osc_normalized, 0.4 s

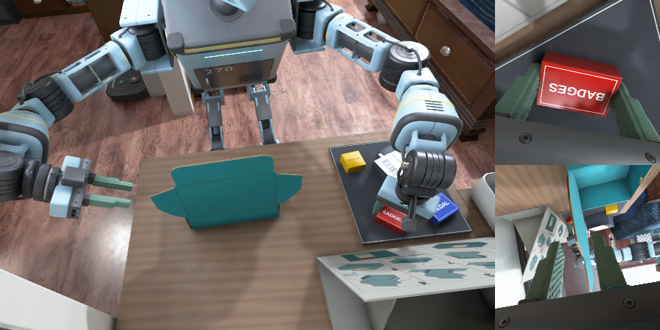R 618 -270 201, 0 85 -53, -100 0 -1, 30. L 681 327 28, -1 1 -100, -68 -74 0, 69. Base. Camera 965 -24 708, -60 2 -80, 13 99 -7

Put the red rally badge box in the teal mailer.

[0.000, 0.000, 0.000, 0.000, 0.000, 0.000, 0.45, 0.000, -0.006, 0.378, 0.003, 0.002, -0.138, -0.15, 0.000, 0.000, 0.000]
